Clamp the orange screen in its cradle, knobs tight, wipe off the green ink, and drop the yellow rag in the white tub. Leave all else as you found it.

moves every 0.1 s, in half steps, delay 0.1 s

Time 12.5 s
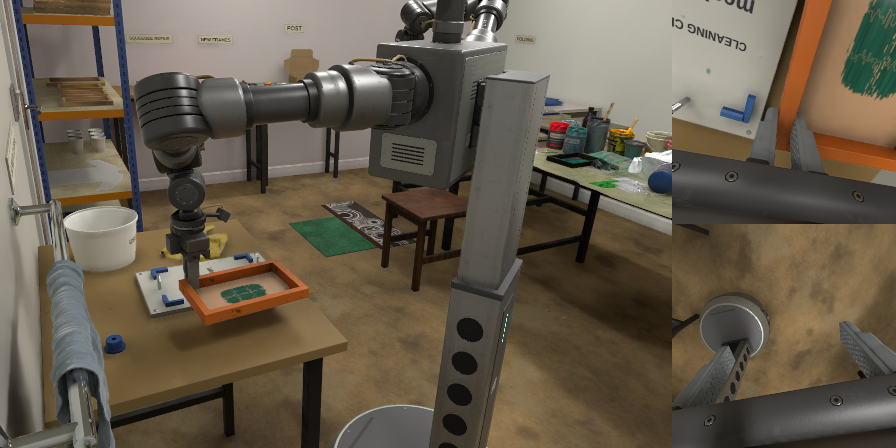C522 R559581692500600500548500587110e618496691 L431644507499600500555501417014e440543457

L488500615500508498500
L488500611500508498500
L488498611500508500500e478502612
L490500612500508500500e486500609
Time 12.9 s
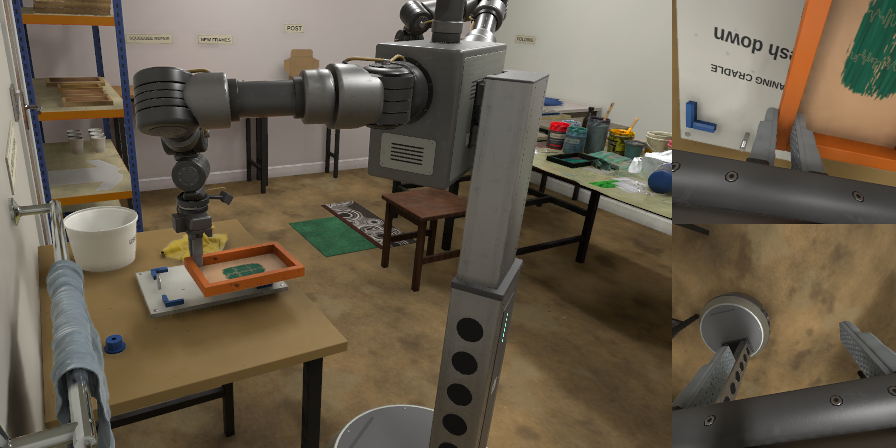C522 R559581692500600500548500588110e618496691 L427644530500600500550500414014e433544478

L489502605500508500500e493502604
L490508593502506498500e499506588
L493514564e502512561
L496516536
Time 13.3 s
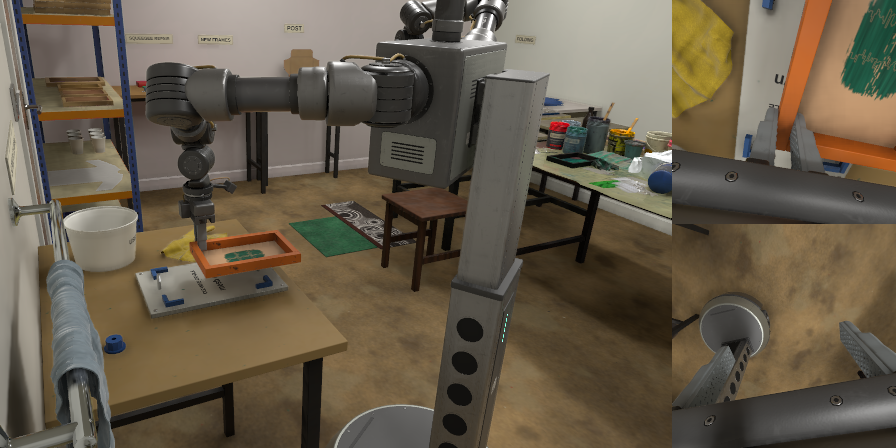C522 R559581692500600500548500588110e618496692 L425645552500600500546500411014e430544500

L499512514
hold
hold
hold
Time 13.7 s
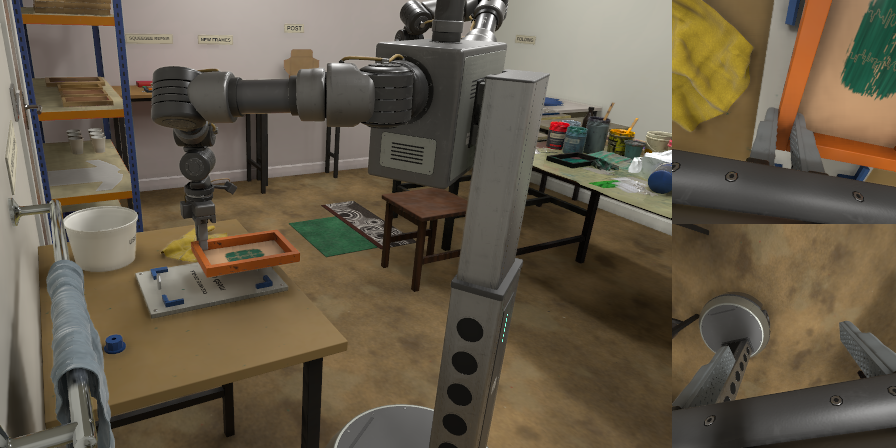C522 R559581692500600500548500588110e618496691 L424647557500600500546501411014e431546505

L498498498
L487498491
L472498483498500498500
L454498475498498498500
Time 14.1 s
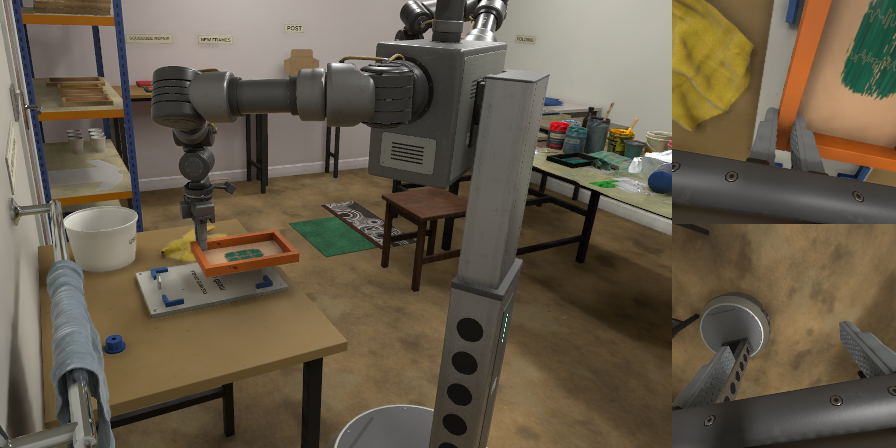C522 R559581692500600500548500588110e618496691 L423647556500600500546501411014e431546504

L443498470
L439500467
L441500470498498500500
L452498475
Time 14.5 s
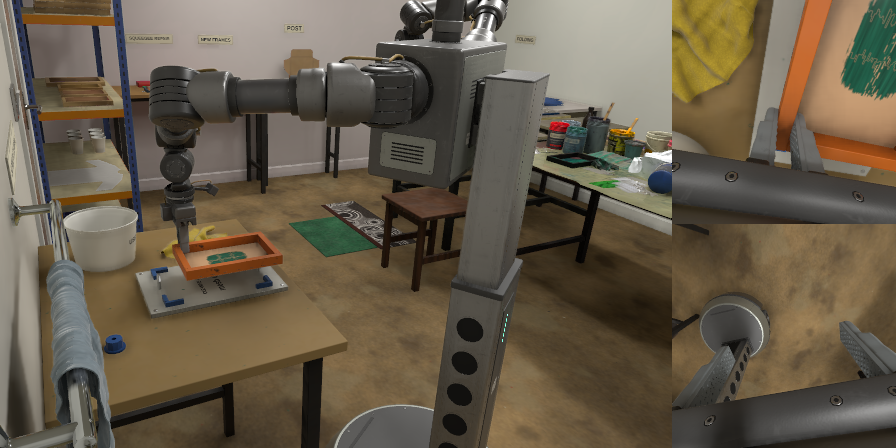C522 R559581692500600500548500588110e618496691 L412647550501600500546500411014e430546502

L466498480
L483498490500498500500
hold
L500498500
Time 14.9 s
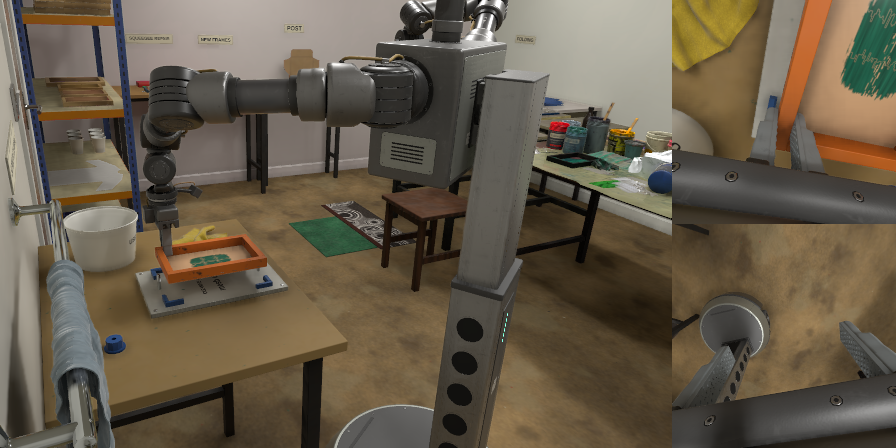C522 R559581692500600500548500588110e618496691 L405647546500600499547499412014e430546501

hold
hold
L502514500500500500500
L502530500498502502500
L500536498
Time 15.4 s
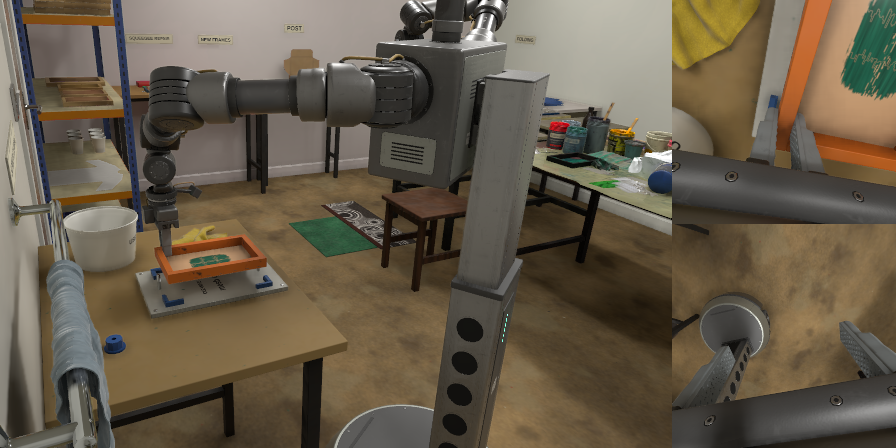C522 R559581692500600500548500588110e618496691 L405648546500600499548500412014e430547501

L500534500500500500500
L500528500
L502520500
L502514500
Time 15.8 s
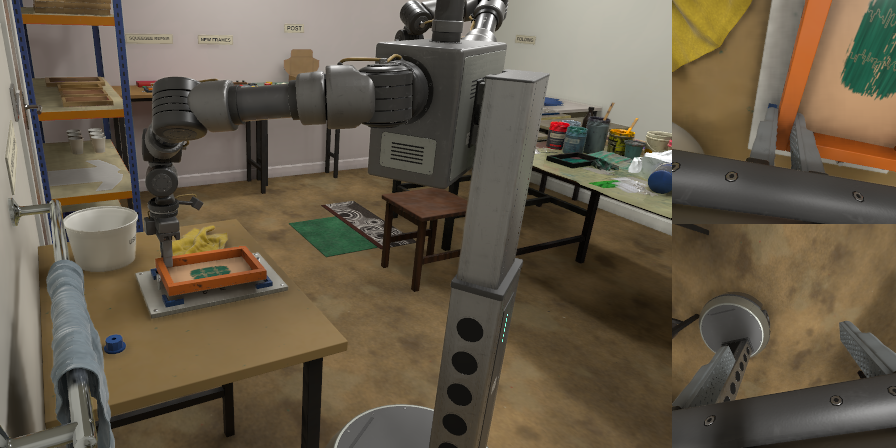C522 R559581692500600500548500588110e618496691 L404655546499600499547499412014e431552503

L502512500
hold
L500502498
hold
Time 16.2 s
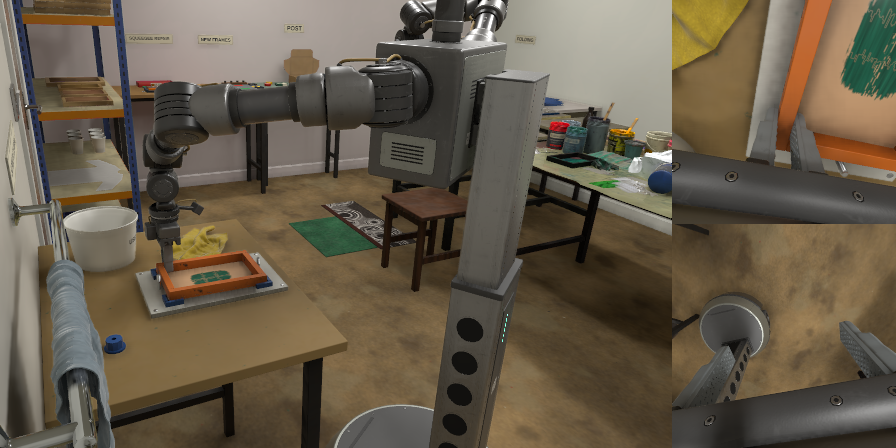C522 R559581692500600500548500588110e618496691 L405658546498600499547500412014e431553504

hold
L502502498500500500534
hold
hold
L500500502
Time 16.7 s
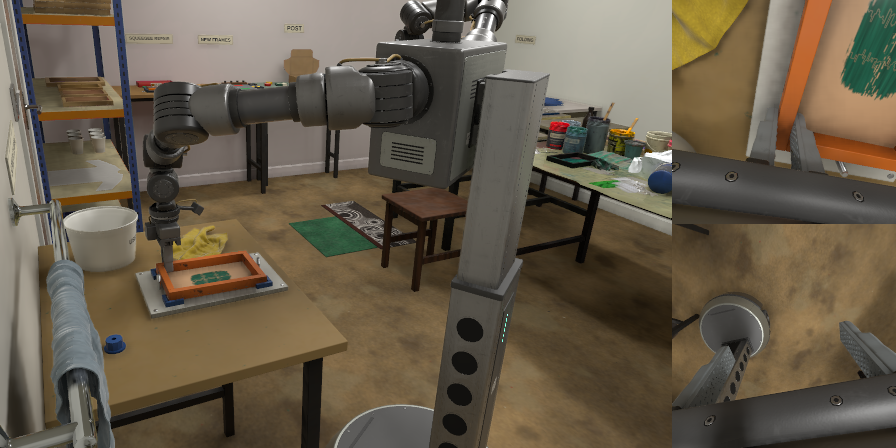C522 R559581692500600500548500588110e618496691 L405658546498600499547500412017e431553503

hold
hold
hold
hold
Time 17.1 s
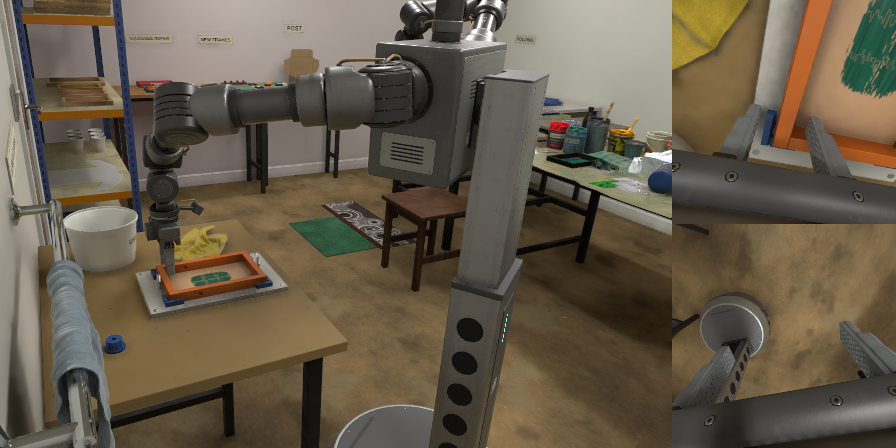C522 R559581692500600500548500587110e618496691 L405658547499600499547500412048e431554504

L500488498
L500470498
L498450486500494500500e495460475
L496436463500486500500
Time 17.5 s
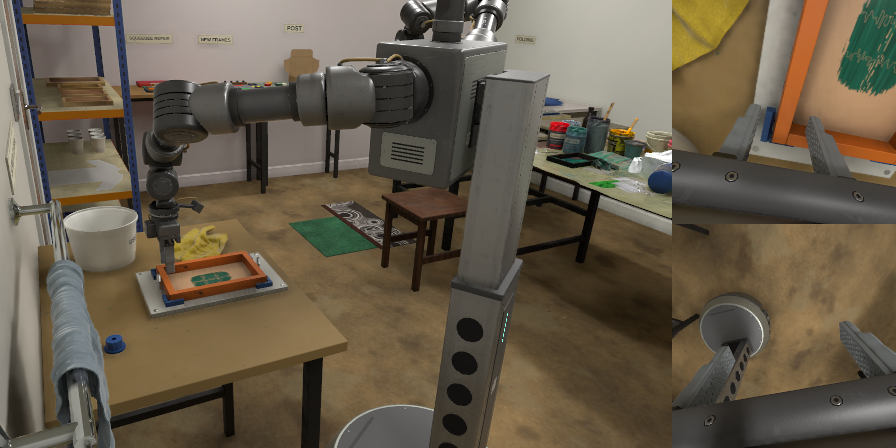C522 R559581692500600500548500587110e618496691 L405655546499600499547500412048e431552503

L497442433500462498500
L495464411505430494500
L495486399507406493500
L493500395507398495500
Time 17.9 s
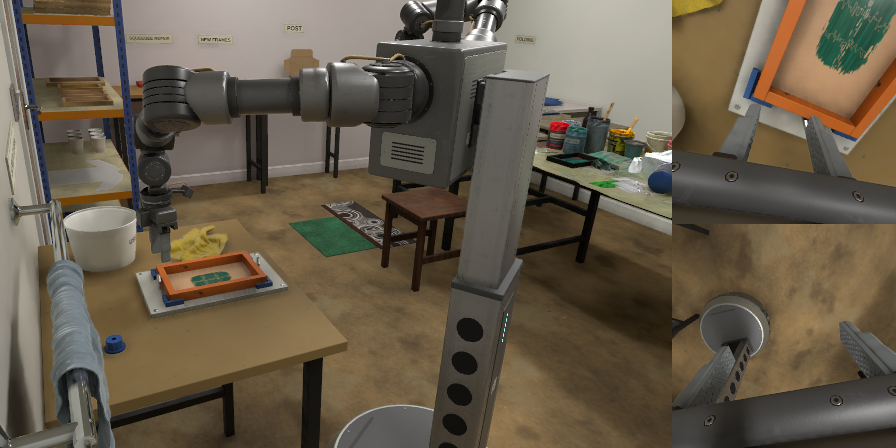C522 R559581692500600500548500588110e618496692 L404644535500600500569500428048e431545489

L491502396506398497500e528508392
L491504396508398497500e531504397
L491502398510398499500
L491502396508398501500
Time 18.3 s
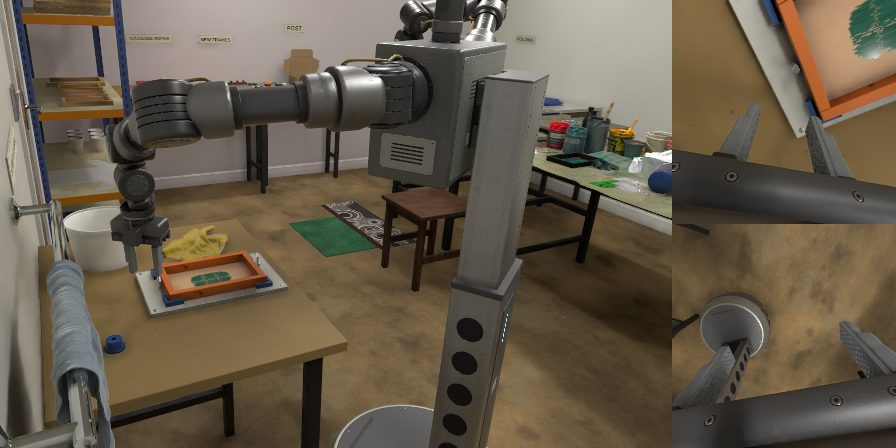C522 R559581692500600500548500588110e618496691 L403645513501600506600500492048e436547467

L489504394508398503500
L487504394508398505500
L487504396507400507500
L491502400505406507500
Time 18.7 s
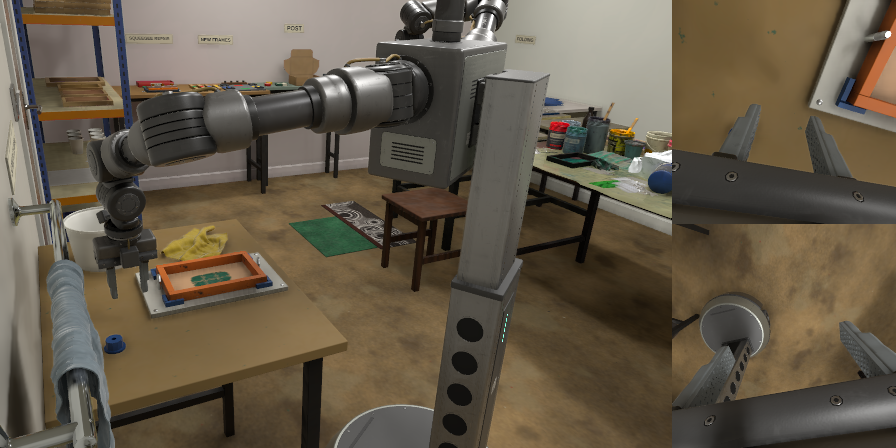C522 R559581692500600500548500588110e618496692 L401645491493599510579500561048e446549448

L493502417504420504500
L494500439502442504500
L494500465502466502500
L498500486500484502500
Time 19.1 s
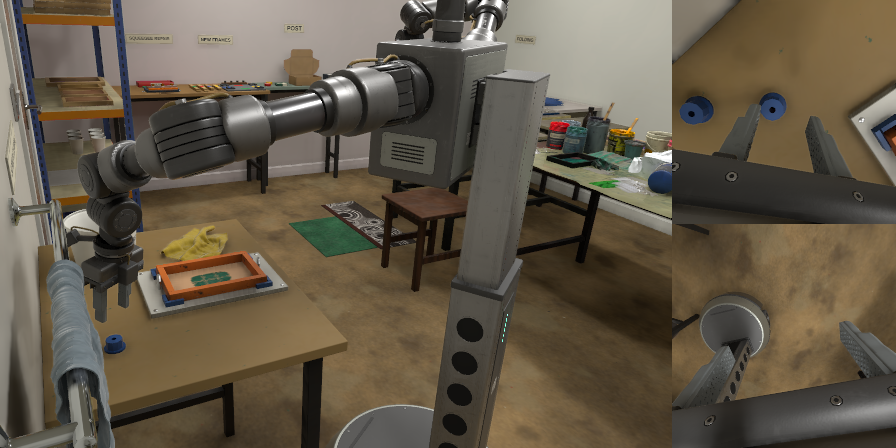C522 R559581692500600500548500588110e618496692 L399646474484599506534500594048e454549437

hold
hold
L500500500
L500504500
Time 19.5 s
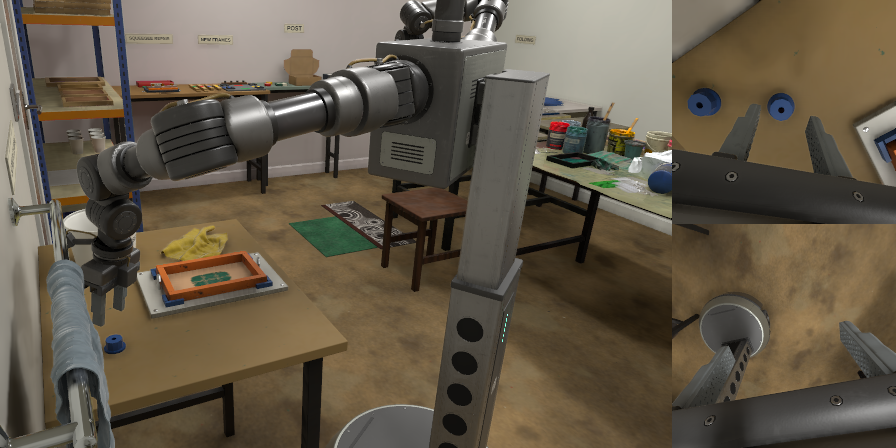C522 R559581692500600500548500588110e618496692 L399646472483598505528500596048e455549436

L502518498
L504534498e495506508
L506554499e491514513
L504564498
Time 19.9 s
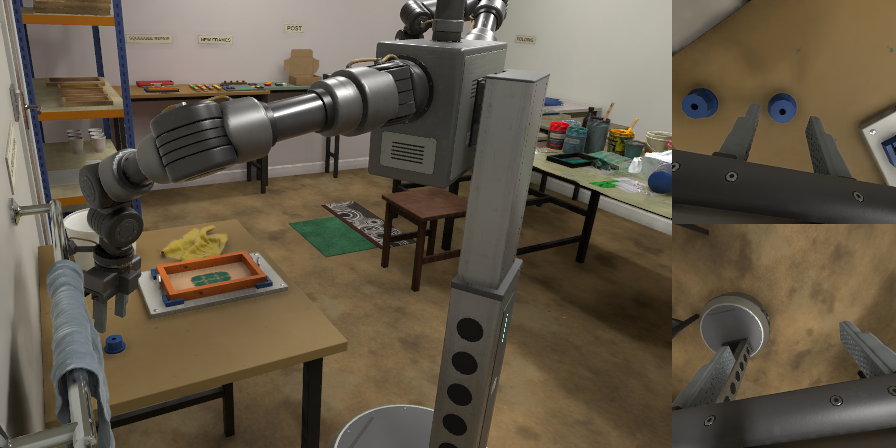C522 R559581692500600500548500588110e618496692 L400651472483598505528500596048e454550437

L504558498
L502542500
L500522500
hold
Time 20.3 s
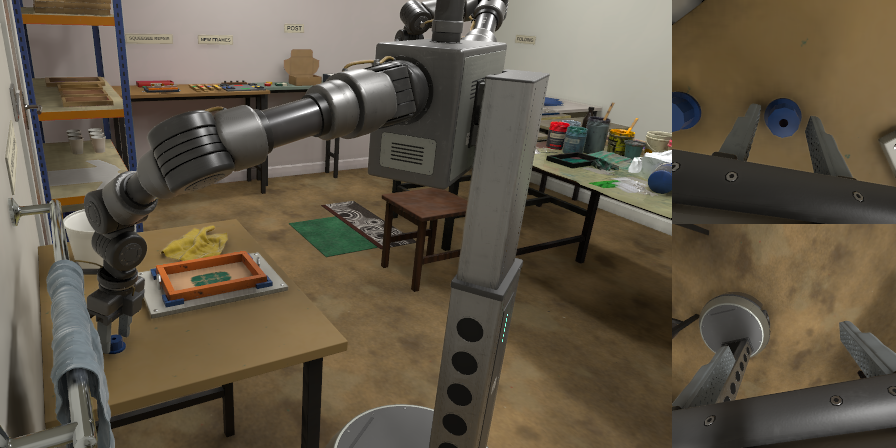C522 R559581692500600500548500588110e618496691 L400661472483598505528500596048e452555440

L500498500
hold
hold
L500500500500500500460
L500500500500500500460
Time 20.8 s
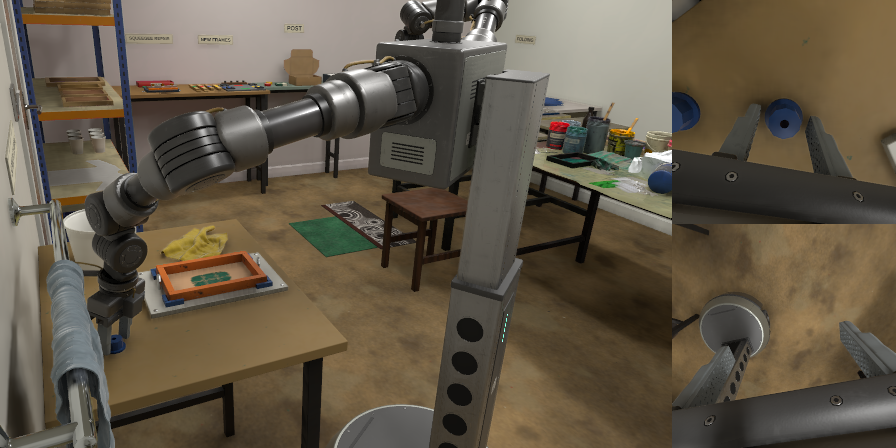C522 R559581692500600500548500588110e618496691 L400662472483598505528500596048e452555440

L500500500500500500460
L500500500500500500463
hold
hold
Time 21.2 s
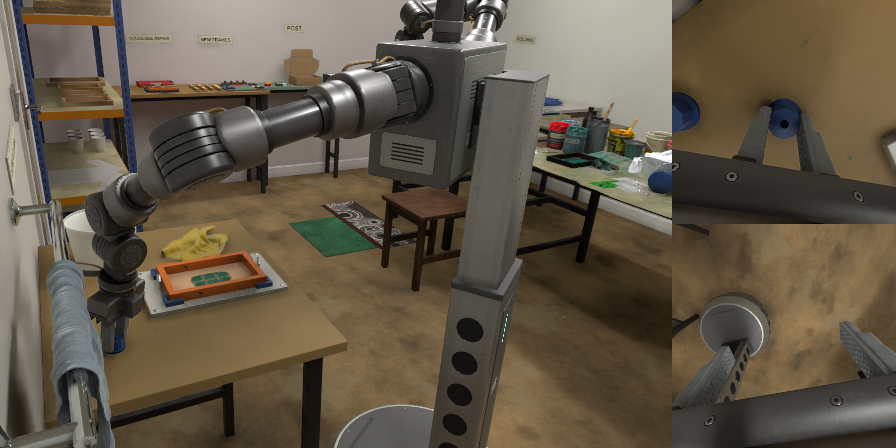C522 R559581692500600500548500588110e618496691 L400662472483598505528500596028e452555440

L500490500
L500474500
L501450506
L502428514
L504422539500504500500
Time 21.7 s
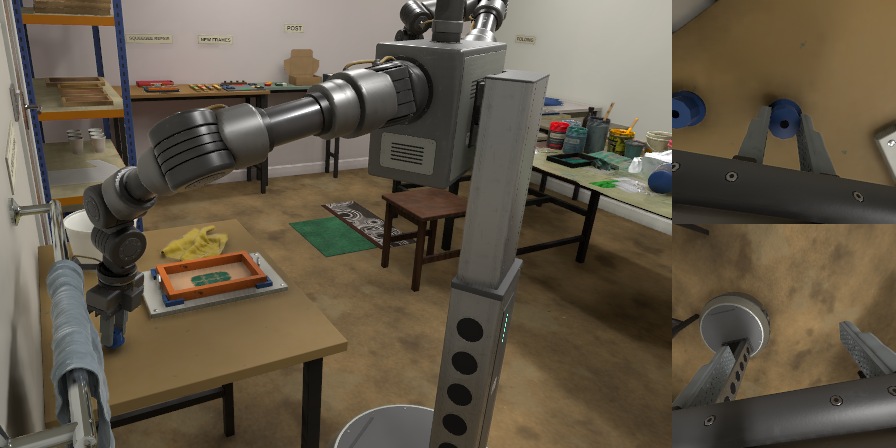C522 R559581692500600500548500588110e618496691 L400657472483598505528500596028e453553439

L507434565500508498500
L511454588500510498500
L511476602500512500500e465496547
L511494606500514500500e460500558
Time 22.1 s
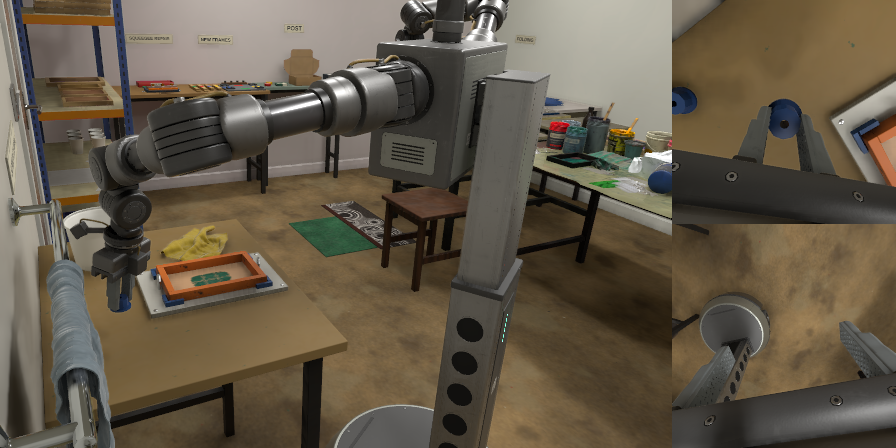C522 R559581692500600500548500588110e618496691 L401643484483598506532500595028e451549440

L511500606500514500500
L513500604500514500500
L515500606500514500500
L513504602500512500500
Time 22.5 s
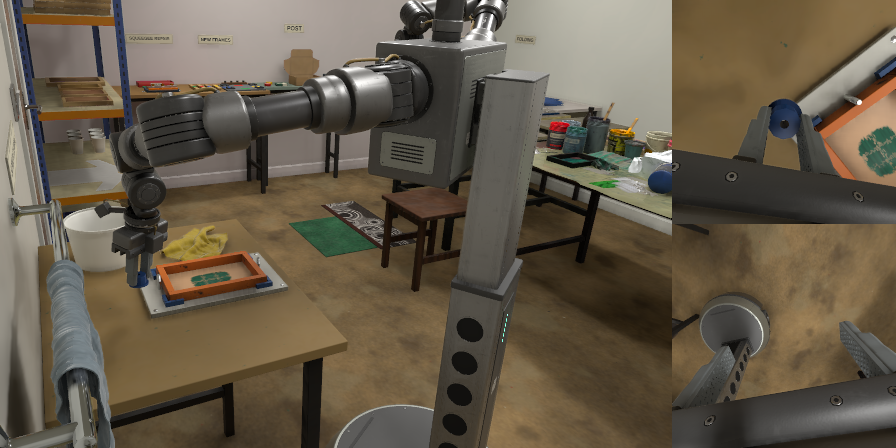C522 R559581692500600500548500588110e618496692 L403642505484598507541500591028e443550452

L512512594500510500500
L508518573500508500500e477510562
L505524543
L502520518
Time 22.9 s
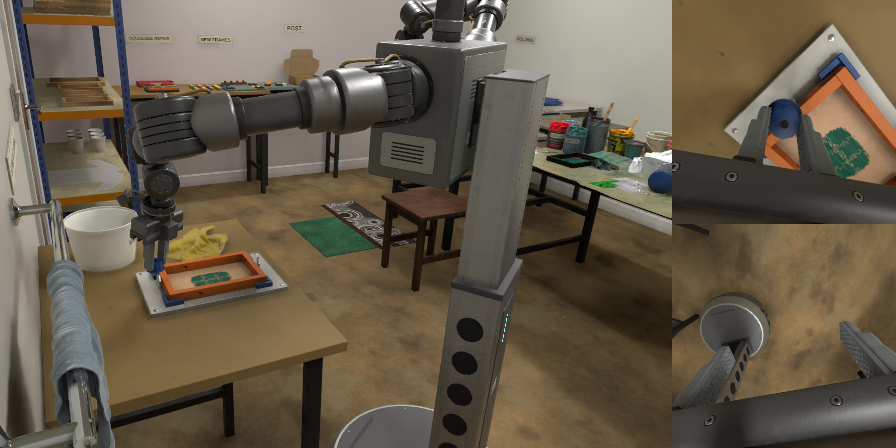C522 R559581692500600500548500588110e618496692 L405645524484598508548500588028e437552467

L502512502
hold
hold
hold
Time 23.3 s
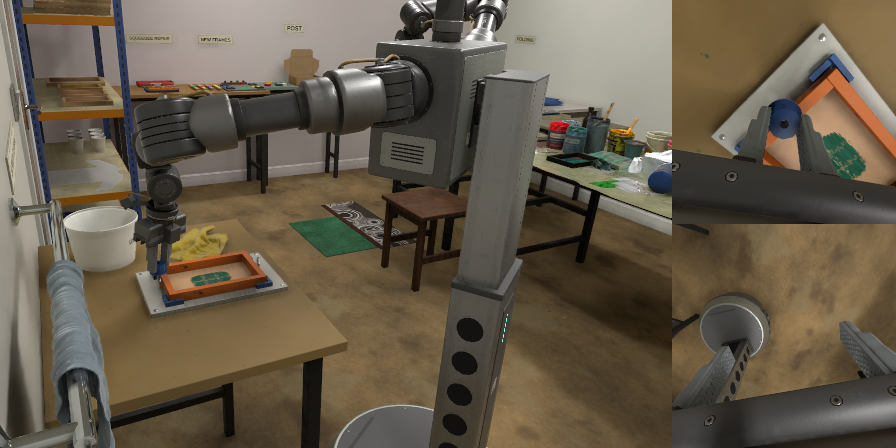C522 R559581692500600500548500588110e618496691 L406647527484598508548500588028e436554469

L500500502
L498504502
L498508502
L498510500
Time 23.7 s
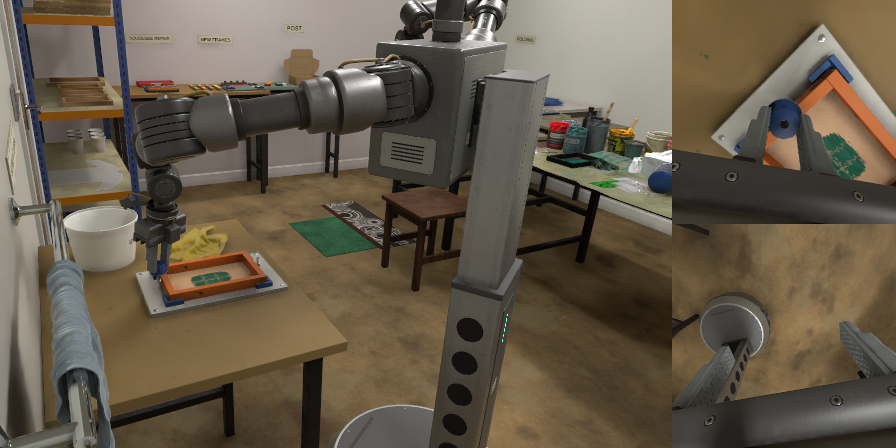C522 R559581692500600500548500588110e618496692 L405648527484598508548500588028e436554469

L500512500
L500512500
L502512500
L500512500502500500500
